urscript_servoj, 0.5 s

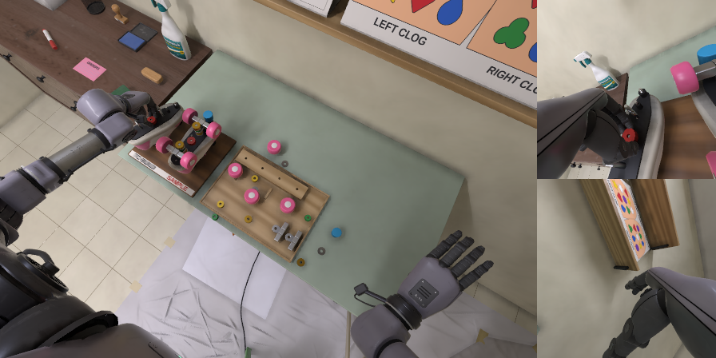R joints -26 0 136 123 21 -151, 444 -256 299, 75 -49 -44, 58 16 80, 96, tips 15 -12 123, 26 105 124, 5 106 125, -16 106 122, -40 102 103. L joints -17 56 91 32 -42 40, 415 618 139, 1 0 -100, -90 -43 -1, 19, tips 15 -26 125, 22 -60 126, 5 -61 125, -12 -41 57, -28 -39 52. Torso joints 602. Base. Head 33 69. Camera 207 30 869, 30 20 -93, 54 -84 0
servoj([-0.4613, 0.0065, 2.3733, 2.1534, 0.3647, -2.6354]) # right
rq_move(0) # right
set_thumb([0.015, -0.012, 0.123]) # right
set_index([0.026, 0.105, 0.124]) # right
set_middle([0.005, 0.106, 0.125]) # right
set_ring([-0.016, 0.106, 0.122]) # right
set_little([-0.040, 0.102, 0.103]) # right
servoj([-0.2966, 0.9840, 1.5898, 0.5653, -0.7283, 0.6962]) # left
rq_move(204) # left
set_thumb([0.015, -0.026, 0.125]) # left
set_index([0.022, -0.060, 0.126]) # left
set_middle([0.005, -0.061, 0.125]) # left
set_ring([-0.012, -0.041, 0.057]) # left
set_little([-0.028, -0.039, 0.052]) # left
set_torso([0.602])
set_base([0.000, 0.000, 0.0000])
set_head([0.5745, 1.2011])

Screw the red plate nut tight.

servoj([-0.4596, 0.0084, 2.3728, 2.1545, 0.3664, -2.6354]) # right
servoj([-0.1299, 0.7940, 1.5785, 0.1991, -1.1412, 1.1803]) # left
rq_move(190) # left
set_thumb([0.015, -0.022, 0.124]) # left
set_index([0.022, -0.064, 0.126]) # left
set_middle([0.005, -0.065, 0.125]) # left
set_ring([-0.012, -0.041, 0.058]) # left
set_little([-0.027, -0.039, 0.053]) # left
set_base([0.000, 0.000, 0.0003])
set_head([0.5719, 1.2002])
